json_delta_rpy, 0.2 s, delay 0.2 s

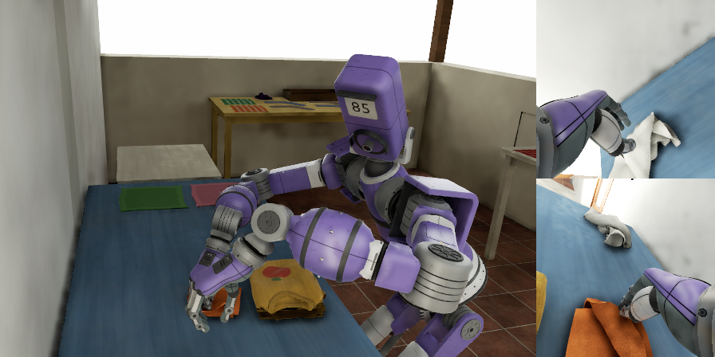R 538 -21 834, 0 0 -100, 70 71 0, 0, tips 14 46 124, 21 54 126, 4 51 125, -13 47 121. L 579 290 1012, 0 0 -100, -100 1 0, 24, tips 15 -27 124, 21 -66 125, 4 -66 125, -13 -67 122. Base. Camera 715 1058 1560, -27 -91 -32, -96 27 5

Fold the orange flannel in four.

{"right": {"position": {"x": -11.6, "y": -10.6, "z": 0.0}, "rotation": {"roll": 0.0, "pitch": -0.1, "yaw": 1.3}}}
